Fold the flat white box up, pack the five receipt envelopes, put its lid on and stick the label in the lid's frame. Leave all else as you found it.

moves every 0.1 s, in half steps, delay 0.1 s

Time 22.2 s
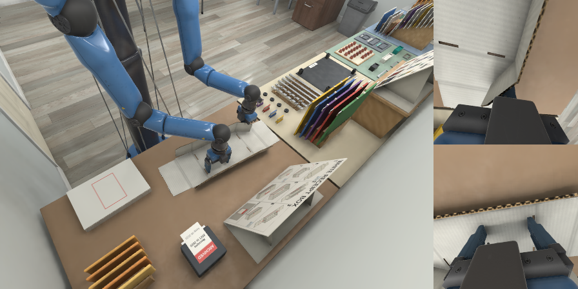C554 R520727381501600499418500443091e441664396 L553724436501600500442500582000e487668483

L430504425
L412502454
L409502483
L429502500
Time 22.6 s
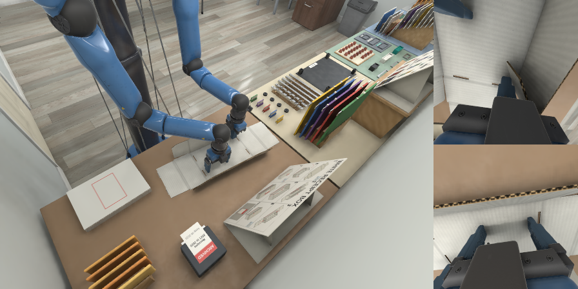C554 R520727381500600499418500443092e441664396 L535725421501600500443501582000e483668483

L501502506500500502500
L570504506
L610504506
L617502509
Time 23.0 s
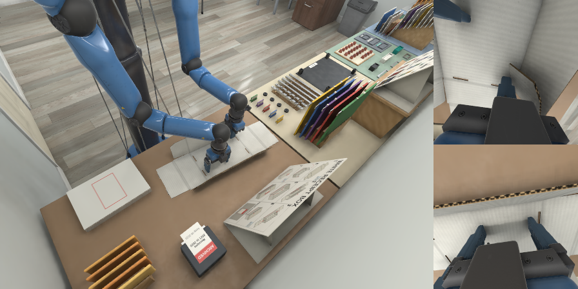C554 R520727382500600499419500442093e441664396 L541725423500600500443500582000e485668482

L617496511
L615492511
L613488497
L612486475
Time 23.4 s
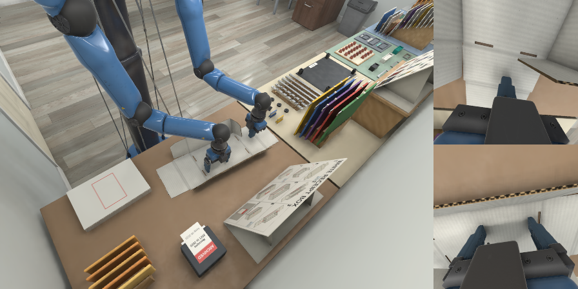C554 R520727382500600499419500442093e441664396 L568723424500600500443500582000e504663470

L607482456
L597478443
L582480429
L565486420
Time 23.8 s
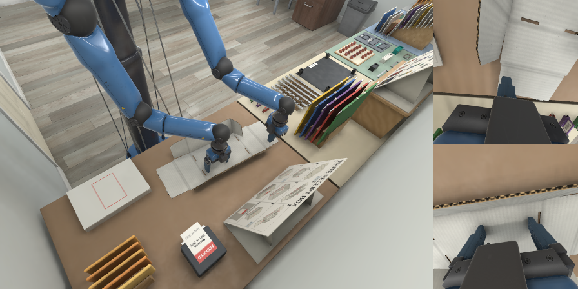C554 R520727382500600499419500442093e441664396 L589719413500600500443500582000e524650457

L520502418
L469520426
L439532471
L429532527
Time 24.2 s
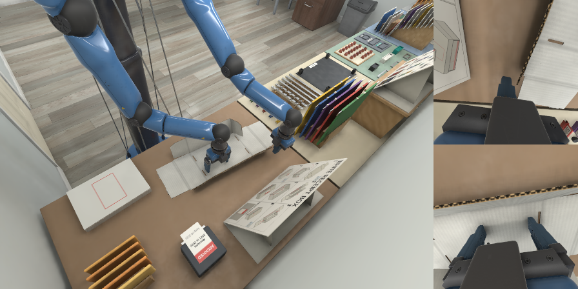C554 R520727382500600500419500442093e441664396 L586721399500600500443500582000e526644449

L424526562
L421516568
L414508547
L405504512
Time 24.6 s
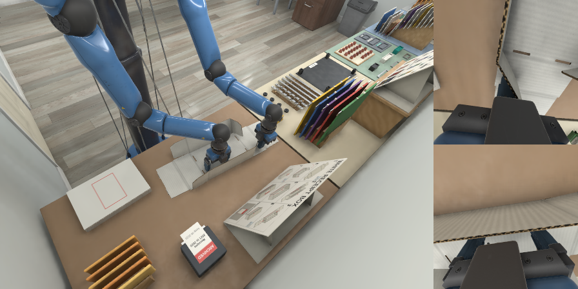C554 R520727382500600499419500442093e441664396 L568724411501600499443501582000e508660463

L407504475
L423504443
L446502423
L468502420
